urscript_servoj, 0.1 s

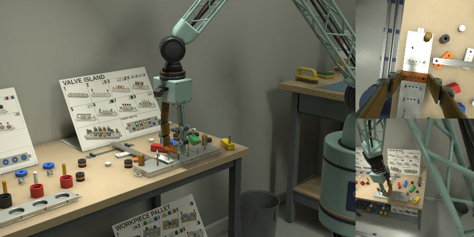R joints 70 32 107 1 41 -34, 280 -680 75, 1 0 -100, -59 -81 0, 75. Torso joints 21. Base. Camera 1758 -305 621, -93 -23 -28, -23 97 -2
servoj([1.2220, 0.5537, 1.8707, 0.0106, 0.7129, -0.6002])
rq_move(146)
set_torso([0.021])
set_base([0.000, 0.000, 0.0000])

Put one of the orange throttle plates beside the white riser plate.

servoj([1.2215, 0.5555, 1.8814, 0.0091, 0.6916, -0.5899])
rq_move(160)
